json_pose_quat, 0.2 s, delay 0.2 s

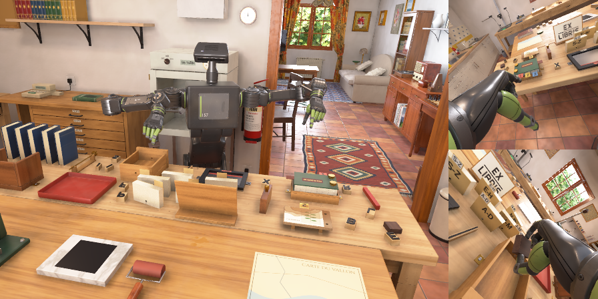R 463 -313 146, 25 -23 -94, 96 -8 28, 24, tips 17 20 106, 17 74 108, 6 45 63, -10 43 56, -22 42 51. L 405 406 205, 11 -30 -95, -98 13 -15, 72, tips 15 12 123, 16 -105 124, 6 -43 74, -10 -40 66, -21 -39 60. Base. Camera 1816 -268 643, -92 18 -36, 18 98 3
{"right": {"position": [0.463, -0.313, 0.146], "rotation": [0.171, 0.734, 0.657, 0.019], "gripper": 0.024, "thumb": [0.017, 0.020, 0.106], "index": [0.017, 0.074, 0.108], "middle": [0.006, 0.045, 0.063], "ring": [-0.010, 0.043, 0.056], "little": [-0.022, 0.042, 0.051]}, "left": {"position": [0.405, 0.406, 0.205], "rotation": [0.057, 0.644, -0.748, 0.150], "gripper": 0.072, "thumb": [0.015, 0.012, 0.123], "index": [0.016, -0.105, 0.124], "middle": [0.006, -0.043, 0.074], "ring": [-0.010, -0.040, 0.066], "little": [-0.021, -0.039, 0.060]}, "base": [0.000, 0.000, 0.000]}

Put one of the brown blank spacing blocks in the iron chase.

{"right": {"position": [0.485, -0.225, 0.143], "rotation": [0.154, 0.685, 0.712, 0.022], "gripper": 0.009, "thumb": [0.017, 0.025, 0.105], "index": [0.018, 0.067, 0.106], "ring": [-0.010, 0.044, 0.056], "little": [-0.021, 0.042, 0.051]}, "left": {"position": [0.405, 0.406, 0.204], "index": [0.016, -0.106, 0.124]}}
